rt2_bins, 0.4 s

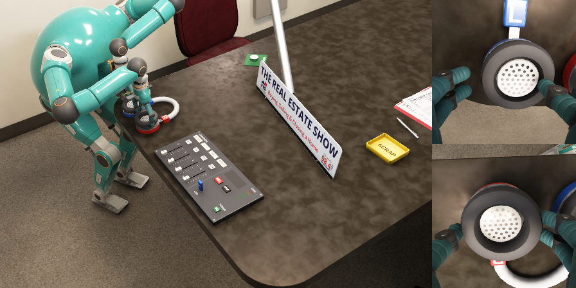R 444 -166 48, -4 3 -100, -88 46 5, 85, tips 0 -55 145, 12 47 146, -12 47 146. L 318 -99 47, 6 -4 -100, 88 -46 7, 78, tips 0 49 146, 12 -46 146, -12 -46 146. Base. Camera 1464 -1313 1215, -39 64 -66, 87 48 -5

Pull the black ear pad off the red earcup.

0 128 128 136 128 129 128 114 128 128 128 128 128 128 128 128 128 128 128 128 128 128 128 128 128 127 127 128 128 128 128 128 128 128 128 128
